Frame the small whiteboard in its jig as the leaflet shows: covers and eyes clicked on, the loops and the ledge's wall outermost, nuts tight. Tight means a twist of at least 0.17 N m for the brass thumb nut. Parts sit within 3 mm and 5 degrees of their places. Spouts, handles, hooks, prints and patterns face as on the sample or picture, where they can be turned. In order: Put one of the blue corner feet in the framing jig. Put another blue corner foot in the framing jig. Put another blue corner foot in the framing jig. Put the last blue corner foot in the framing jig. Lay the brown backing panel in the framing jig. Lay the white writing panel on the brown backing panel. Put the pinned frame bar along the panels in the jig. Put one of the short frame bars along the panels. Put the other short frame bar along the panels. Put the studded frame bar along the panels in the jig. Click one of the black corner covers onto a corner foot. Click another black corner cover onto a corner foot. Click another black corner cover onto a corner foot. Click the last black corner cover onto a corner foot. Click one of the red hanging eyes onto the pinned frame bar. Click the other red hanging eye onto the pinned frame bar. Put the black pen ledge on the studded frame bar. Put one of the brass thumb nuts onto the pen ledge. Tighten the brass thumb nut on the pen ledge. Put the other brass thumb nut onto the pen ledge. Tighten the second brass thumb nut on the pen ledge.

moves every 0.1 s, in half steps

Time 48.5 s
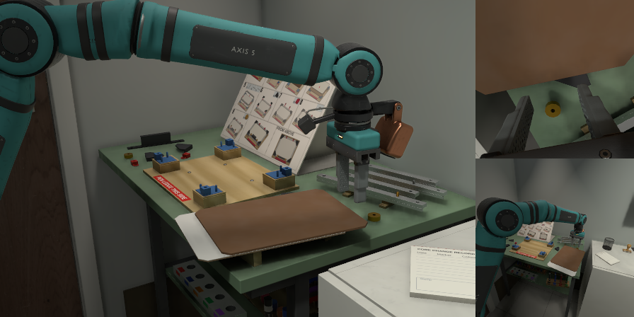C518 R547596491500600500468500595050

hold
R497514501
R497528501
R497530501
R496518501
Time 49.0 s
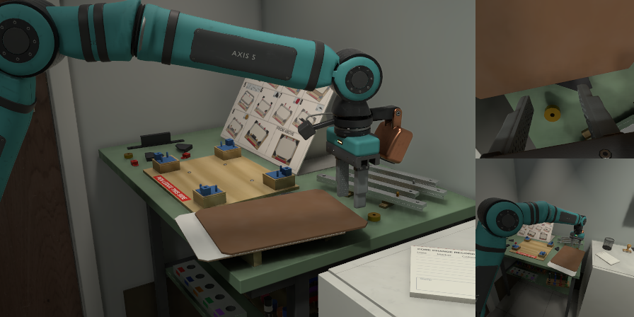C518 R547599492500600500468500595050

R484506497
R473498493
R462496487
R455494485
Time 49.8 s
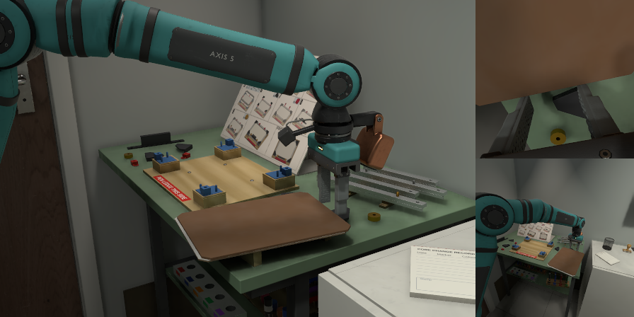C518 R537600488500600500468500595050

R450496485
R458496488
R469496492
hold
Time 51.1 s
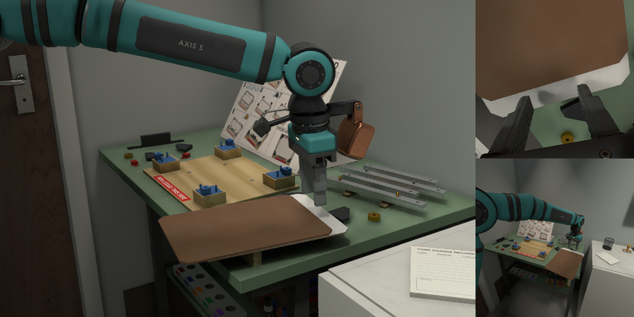C518 R529593485506600502478499598050

R431474476514542472500
R425482475516544474500
R422488475517544474500
R421492476519544475500
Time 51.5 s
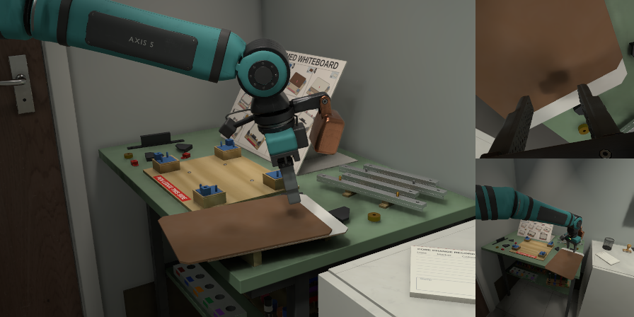C518 R518590482521597507500492600050

R422494474522542476500
R422496475523542477500
R423496475526542477500
R421496474527542477500
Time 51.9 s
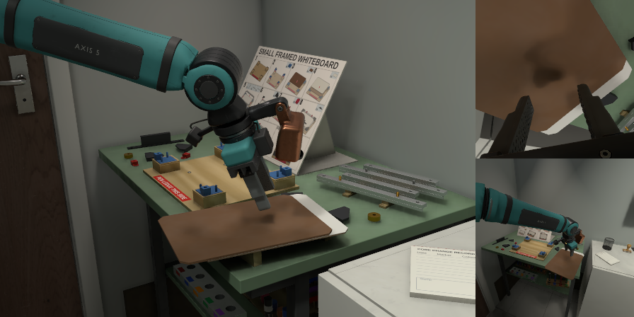C518 R507589478536593512521479596050

R421496474528540478500
R420494474529540478500
R420494473531538477500
R422494474531538480500
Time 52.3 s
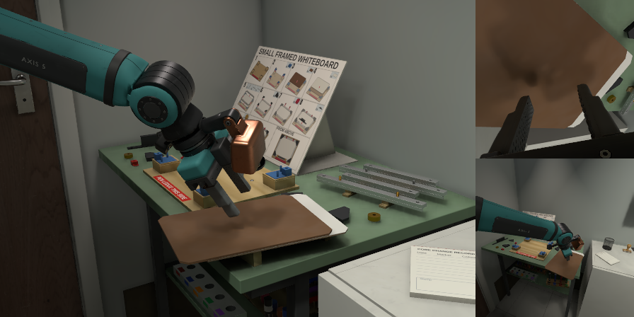C518 R495589474549585517537462585050

R421494473532536479500
R421496474535536481500
R419496474537534480500
R421496474538534481500
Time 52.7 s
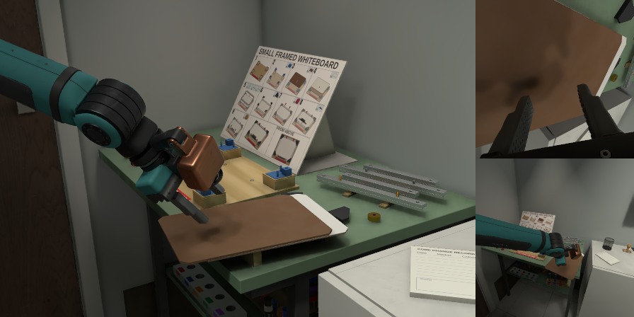C518 R483589470562576521546443568050

R421498474538532481500
R422500474539530483500
R423506474540530482500
R424512476541528483500
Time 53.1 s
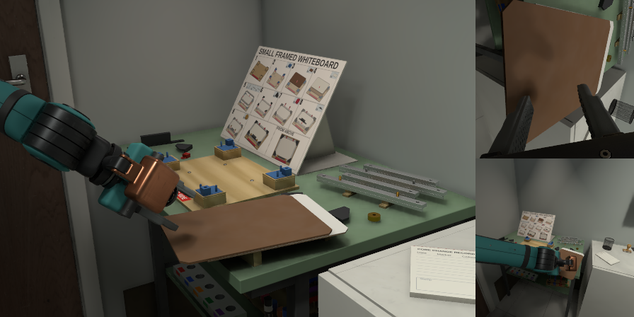C518 R471589466573564525549426546050

R436524478540526483500
R450536483538522485500
R472540491532518488500
R490538497526512492500
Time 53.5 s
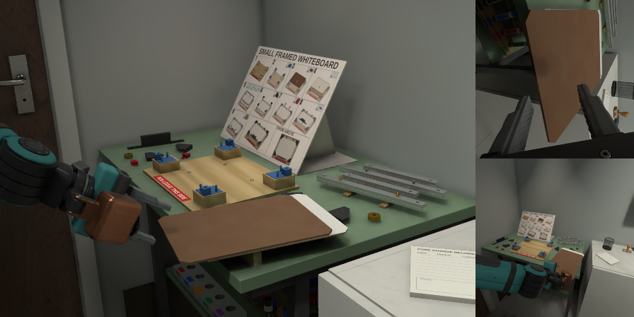C518 R463593463581552527547415523050

R501526498516508495500
hold
hold
hold
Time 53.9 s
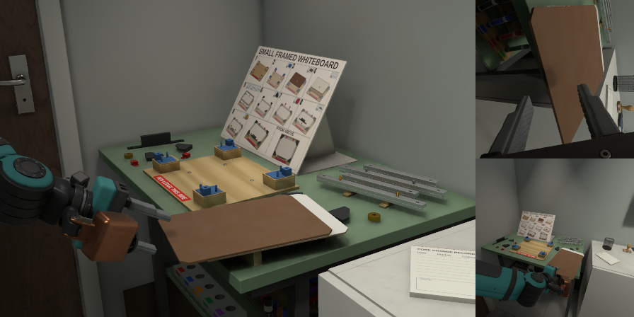C518 R463597463583548528546412516050

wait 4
R500498500
R501498498
hold
hold
hold
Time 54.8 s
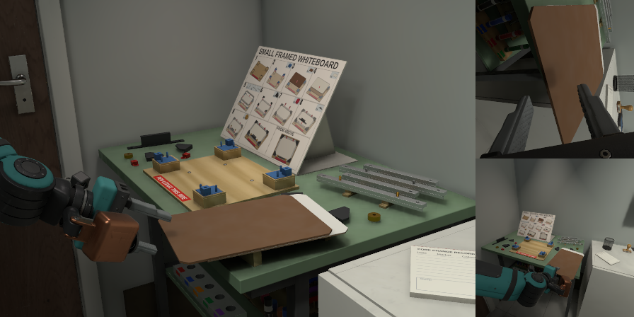C518 R463597463583548528546412516050

hold
R498498499500500500471
hold
hold
hold
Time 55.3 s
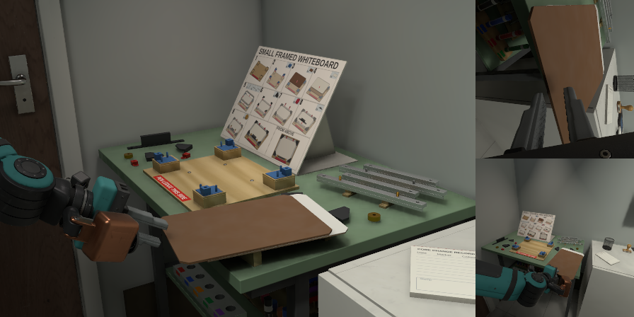C518 R463597463583548528546413516021

R502502501
R511506504
R521512507
R528516510
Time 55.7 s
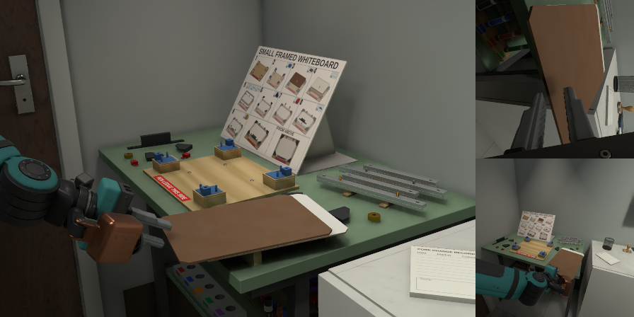C518 R465598464583548528546413516021

R531518508
R529516508
R523512508
hold
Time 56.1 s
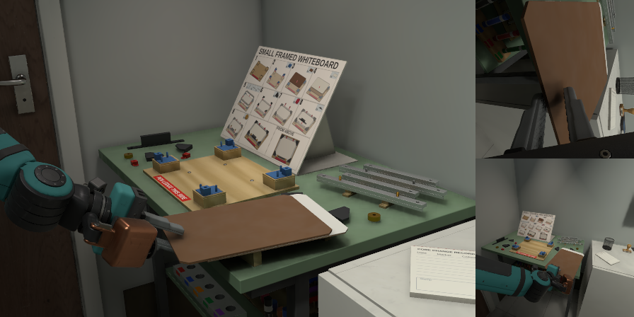C518 R470601465583549528546413516021

hold
hold
hold
R500460500504500487479
R504422501509500473500
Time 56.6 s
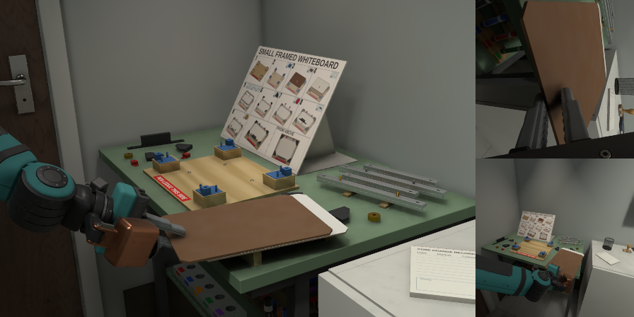C518 R471599465584546529544411515013

R508388503512500464500
R511386504512500466500
R509414503508500475500
R506448502
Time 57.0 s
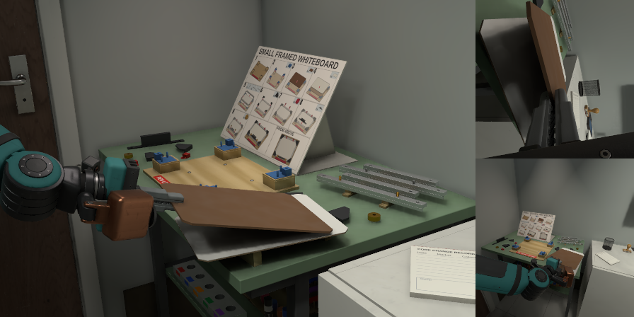C518 R472583466591528531527404509003

hold
hold
hold
hold
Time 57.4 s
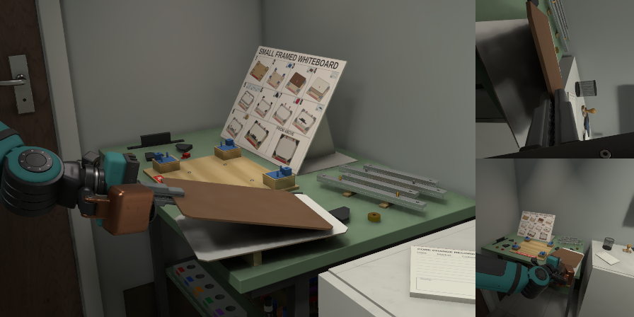C518 R472582466591528531527404509003

R498476499
R498456499500498500500
R499438504492492506500
R501430511485484512500
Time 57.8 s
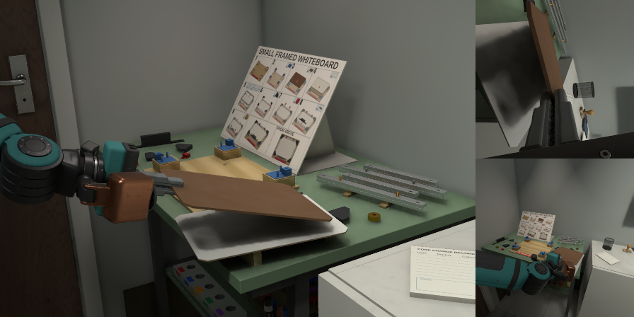C518 R472578466590529532527404510003

R503424520479474518500
R507422529475468522500
R511424538474464523500
R516428546473462523500
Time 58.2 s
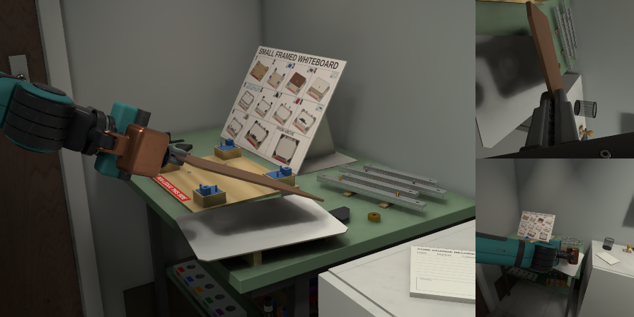C518 R474565471579545541536411529003

R521432553476460522500
R522436558479458522500
R525438563482456519500
R526442566485454516500
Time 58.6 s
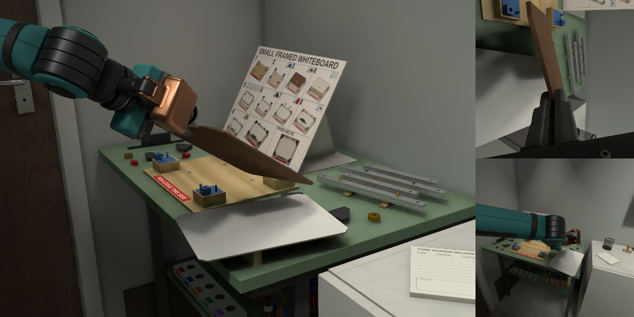C518 R478556480562560551538421548003

R528446571487452516500
R528452574491450514500
R531458578495448513500
R532466581498448513500
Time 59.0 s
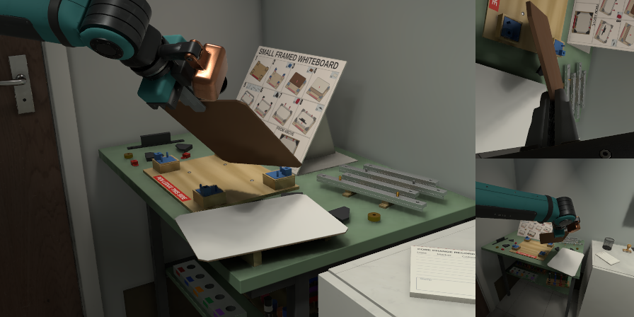C518 R482549490544567559531426560003

R533478584500448513500
R535490585503448512500
R534504585506446510500
R534516586511446509500
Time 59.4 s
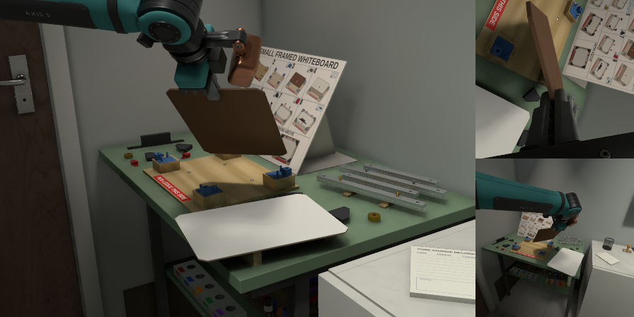C518 R488548504518570569517428568003

R532528582514448506500
R530536579518448506500
R527542575519450505500
R526548571523450505500
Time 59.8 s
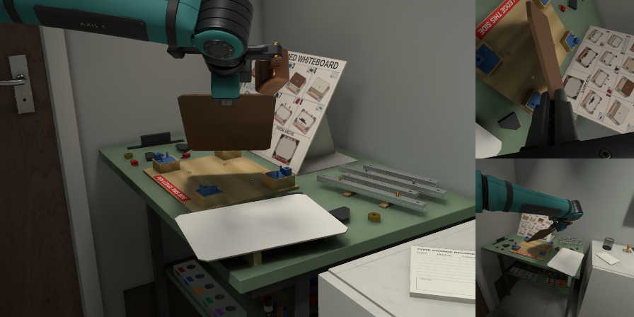C518 R493554516495565576502424565003

R526552569526452505500
R524556566530452504500
R521560559532454504500
R518564554534458504500
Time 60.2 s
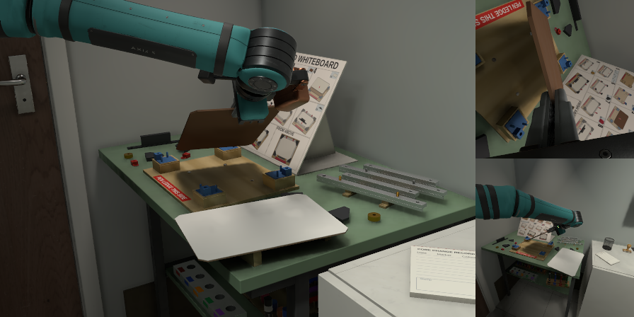C518 R497563526474553581489415552003

R513564543534462504500
R509564531532466504500
R503562518525476501500
R500556511517484500500
